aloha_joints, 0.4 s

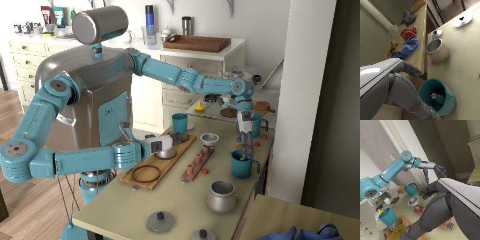R joints 67 68 -68 114 146 -34 1, 443 -119 189, -41 86 -31, 90 44 1, 92, tips 15 -7 125, 24 100 126, 6 100 125. L joints 87 2 -44 36 67 -72 -39, 693 42 116, 0 -1 -100, -49 87 -1, 96, tips 15 11 123, 24 -105 124, 7 -104 125. Torso joints 218. Base. Camera 937 -996 740, -39 81 -44, 90 43 -2
[1.516, 0.038, -0.775, 0.633, 1.172, -1.248, -0.679, 1.00, 0.015, 0.011, 0.123, 0.024, -0.105, 0.124, 0.007, -0.104, 0.125, 1.174, 1.182, -1.193, 1.987, 2.549, -0.589, 0.019, 0.96, 0.015, -0.007, 0.125, 0.024, 0.100, 0.126, 0.006, 0.100, 0.125, 0.218, 0.000, 0.000, 0.000]

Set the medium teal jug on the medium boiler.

[1.488, 0.035, -0.780, 0.626, 1.158, -1.220, -0.687, 1.00, 0.015, 0.009, 0.124, 0.024, -0.103, 0.125, 0.007, -0.103, 0.125, 1.174, 1.182, -1.193, 1.987, 2.549, -0.589, 0.019, 0.95, 0.015, -0.007, 0.125, 0.024, 0.100, 0.126, 0.006, 0.100, 0.125, 0.218, 0.000, 0.000, 0.000]
